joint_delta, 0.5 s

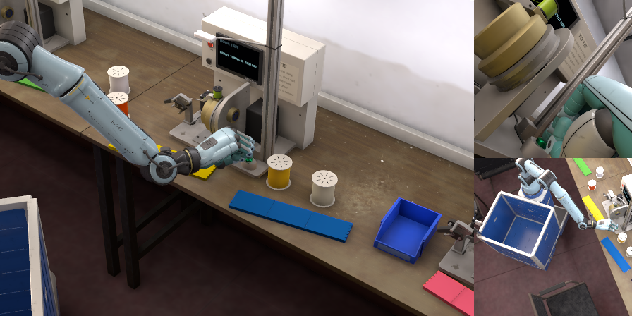R joints 112 15 61 62 -46 -54 22, 85 -830 54, 11 -76 -64, 26 -60 75, 0, tips 25 52 95, 21 56 148, 7 52 89, -12 48 78, -27 46 71. Camera -1446 -405 1305, 76 -20 -62, -23 -97 2

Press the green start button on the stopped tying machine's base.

R500504519481502499496500t500501501i500502500m500500500r500500500l500500501
